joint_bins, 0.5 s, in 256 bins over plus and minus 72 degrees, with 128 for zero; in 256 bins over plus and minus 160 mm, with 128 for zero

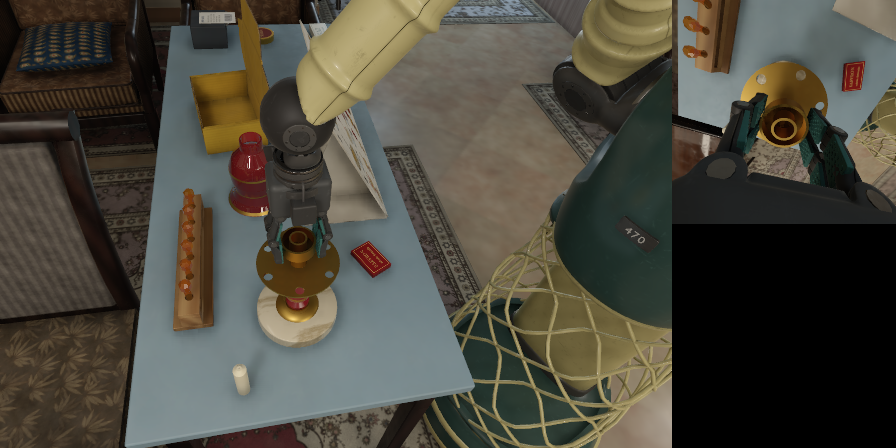R joints 151 -9 -13 118 24 -38 82, 642 -272 214, -1 1 -100, -95 32 1, 53. Torso joints 584. Base. Camera 850 91 747, -40 -52 -76, -84 53 7

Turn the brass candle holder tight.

126 120 122 128 143 124 166 98 128 128 128 128
